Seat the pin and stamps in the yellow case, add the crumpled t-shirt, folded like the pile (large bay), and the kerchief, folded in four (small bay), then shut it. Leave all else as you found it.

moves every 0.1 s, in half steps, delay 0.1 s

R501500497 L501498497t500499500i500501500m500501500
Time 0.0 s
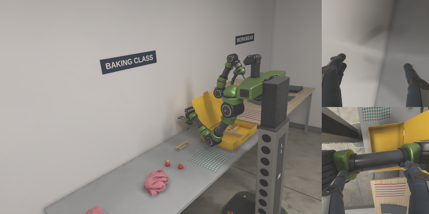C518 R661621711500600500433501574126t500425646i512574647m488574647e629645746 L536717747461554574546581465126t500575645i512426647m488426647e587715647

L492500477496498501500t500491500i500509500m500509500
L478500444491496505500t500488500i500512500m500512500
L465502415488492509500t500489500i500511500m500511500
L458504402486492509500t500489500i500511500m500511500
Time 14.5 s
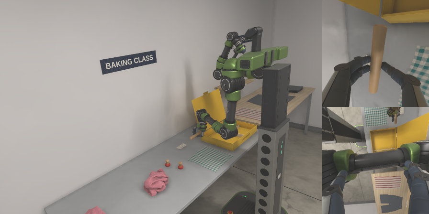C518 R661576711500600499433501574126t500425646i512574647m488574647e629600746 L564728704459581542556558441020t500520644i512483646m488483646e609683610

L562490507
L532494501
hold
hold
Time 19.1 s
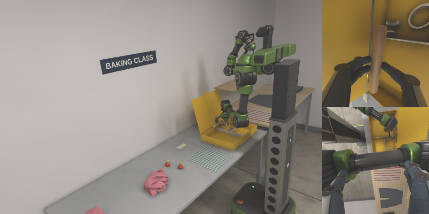C518 R694576741500600499433501574126t500425646i512574647m488574647e661600776 L627727754458579544555561443020t500520644i512484646m488483646e644681655

L580500567
L574504563499500498500
L567512555497500497500
L557520545496502495500
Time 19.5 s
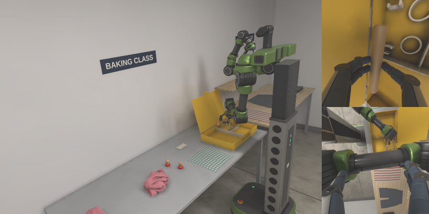C518 R694576741500600499433501574126t500425646i512574647m488574647e661600776 L640728766458580543555560442020t500520644i512484646m488483646e648677667

L550524539495502493500
L550526537495500493500
L548526538495500493500
L541520532496500495500
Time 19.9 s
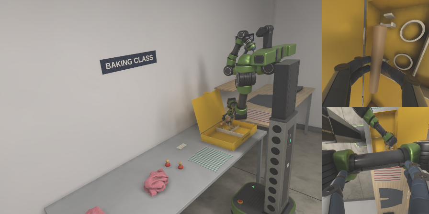C518 R694576741500600499433501574126t500425646i512574647m488574647e661600776 L649733774461582541557557440020t500520644i512484646m488483646e651673677

L526510518
hold
hold
hold
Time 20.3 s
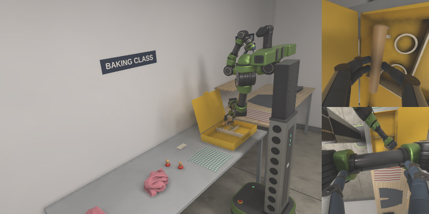C518 R694576742500600499433501574126t500425646i512574647m488574647e661600776 L654735777462584539558555440020t500520644i512484646m488483646e652671680

hold
hold
L496508508496500495500
L491518516493502492500
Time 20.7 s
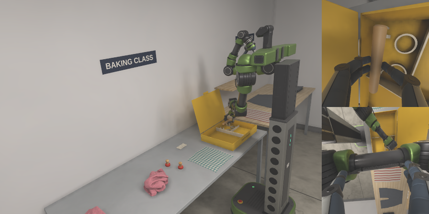C518 R694576741500600499433501574126t500425646i512574647m488574647e661600776 L654735777462584539558555439020t500520644i512484646m488483646e652671681

L485526524490502491500
L485528523490500491500
L489526517491500493500
L491526510494500494500
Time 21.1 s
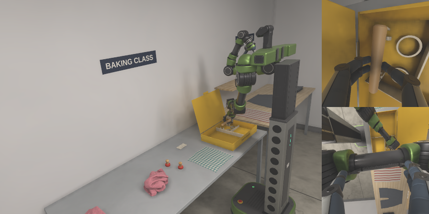C518 R694576741500600499433501574126t500425646i512574647m488574647e661600776 L652739781466587535560549437020t500520644i512484646m488483646e651667687

L495526504496500495500
L496526501496500495500
L497518499
hold
